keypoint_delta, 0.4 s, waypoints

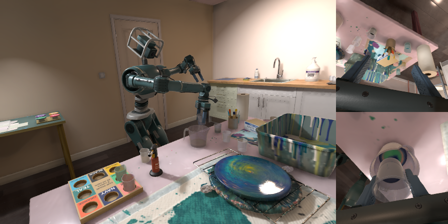R 193 368 1096, -15 99 -6, 38 0 -93, 55. L 265 150 1512, 40 86 -31, 61 0 79, 87. Base. Camera 539, -2 26 96, 100 7 0

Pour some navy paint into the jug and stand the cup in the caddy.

R499500500497500491494499504 L500500500 B500500500
